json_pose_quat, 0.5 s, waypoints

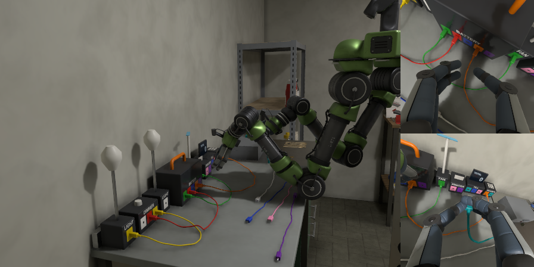R 472 275 220, 89 12 -43, 33 -83 45, 0, tips 0 -9 144, 12 -2 142, -12 16 147. L 496 477 132, 33 38 -86, 75 -66 0, 22, tips 0 20 146, 12 -19 147, -12 -19 147. Base. Camera -393 1428 526, 70 -69 -20, -70 -71 -4
{"right": {"position": [0.472, 0.275, 0.220], "rotation": [0.103, 0.800, 0.277, 0.522], "gripper": 0.000, "thumb": [0.000, -0.009, 0.144], "index": [0.012, -0.002, 0.142], "middle": [-0.012, 0.016, 0.147]}, "left": {"position": [0.496, 0.477, 0.132], "rotation": [0.108, -0.879, -0.399, -0.238], "gripper": 0.022, "thumb": [0.000, 0.020, 0.146], "index": [0.012, -0.019, 0.147], "middle": [-0.012, -0.019, 0.147]}, "base": [0.000, 0.000, 0.000]}

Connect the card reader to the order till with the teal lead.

{"right": {"position": [0.469, 0.287, 0.220], "rotation": [0.097, 0.797, 0.288, 0.523], "thumb": [0.000, 0.005, 0.138], "index": [0.012, -0.006, 0.140], "middle": [-0.012, -0.006, 0.138]}, "left": {"position": [0.496, 0.478, 0.132], "rotation": [0.109, -0.877, -0.403, -0.239], "thumb": [0.000, 0.021, 0.146]}}
